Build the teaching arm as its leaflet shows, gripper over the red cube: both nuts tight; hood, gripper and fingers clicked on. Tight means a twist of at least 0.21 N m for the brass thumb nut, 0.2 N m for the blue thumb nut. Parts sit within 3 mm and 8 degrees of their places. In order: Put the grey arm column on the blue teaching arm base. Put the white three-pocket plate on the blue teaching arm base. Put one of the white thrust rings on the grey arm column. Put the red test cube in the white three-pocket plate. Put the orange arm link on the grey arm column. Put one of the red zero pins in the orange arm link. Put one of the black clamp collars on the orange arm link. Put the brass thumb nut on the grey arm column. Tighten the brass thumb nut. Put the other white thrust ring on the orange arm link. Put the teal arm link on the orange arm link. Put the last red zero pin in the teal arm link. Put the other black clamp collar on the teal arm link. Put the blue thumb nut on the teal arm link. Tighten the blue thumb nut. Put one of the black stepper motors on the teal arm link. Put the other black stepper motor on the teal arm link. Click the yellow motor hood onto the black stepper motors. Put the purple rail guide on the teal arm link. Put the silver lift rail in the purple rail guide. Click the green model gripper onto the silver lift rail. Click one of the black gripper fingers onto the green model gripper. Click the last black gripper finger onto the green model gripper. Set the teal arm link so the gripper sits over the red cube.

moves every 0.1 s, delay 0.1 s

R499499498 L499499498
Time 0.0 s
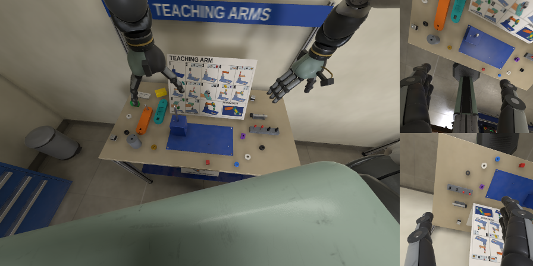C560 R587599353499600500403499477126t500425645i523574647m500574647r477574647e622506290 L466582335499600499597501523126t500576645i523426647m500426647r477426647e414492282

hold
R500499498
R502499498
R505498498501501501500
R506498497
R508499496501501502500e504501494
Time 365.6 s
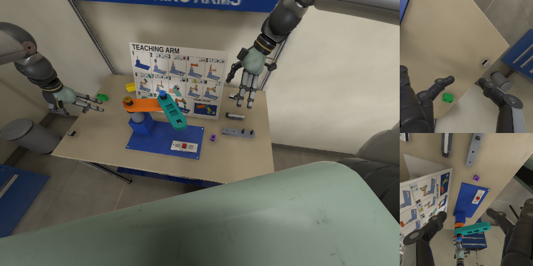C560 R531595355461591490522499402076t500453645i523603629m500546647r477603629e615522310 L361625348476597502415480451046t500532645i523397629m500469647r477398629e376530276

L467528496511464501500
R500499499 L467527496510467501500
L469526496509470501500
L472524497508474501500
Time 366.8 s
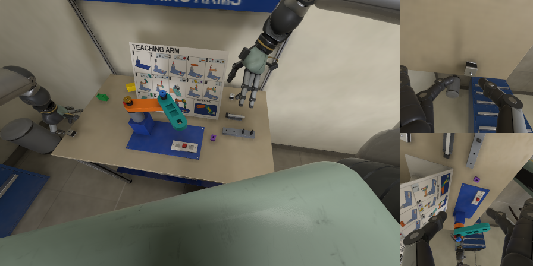C560 R532595356461591490523500403076t500453645i523603629m500546647r477603629e616522309 L333649346469595503489500401046t500532645i523397629m500469647r477398629e374552277

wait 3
L501498499
L502498499
L503498499
hold
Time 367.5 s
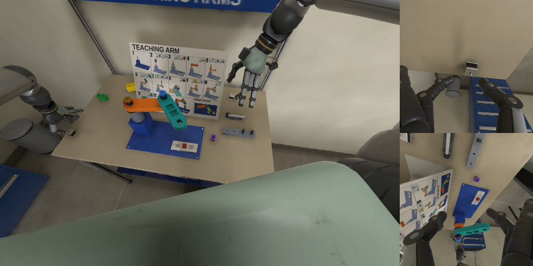C560 R532595356461591490523500403076t500453645i523603629m500546647r477603629e616522309 L333649346469595503489500401046t500532645i523397629m500469647r477398629e375552277

hold
hold
L500502496500501500500
L499506494500503500500
L497511493500505500500
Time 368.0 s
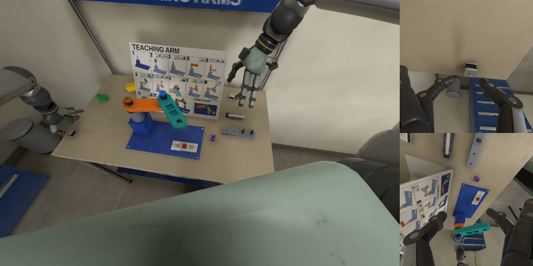C560 R532595356461591490523500403076t500453645i523603629m500546647r477603629e616522309 L333650345470595504488500401046t500532645i523397629m500469647r477398629e374552277

L496515492500507500500e498504496
L496515494500507500500
L497512498501505500500
L498509499
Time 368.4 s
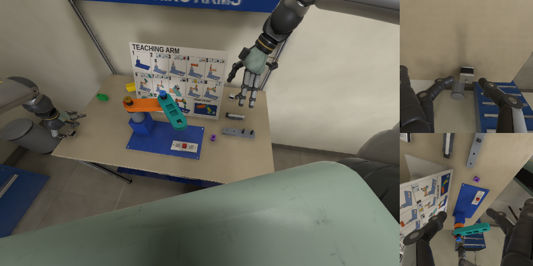C560 R532594356461591490523500403076t500453645i523603629m500546647r477603629e616522310 L331656343470595506478500402046t500532645i523397629m500469647r477398629e373554275

L498506499
L500503500
hold
hold
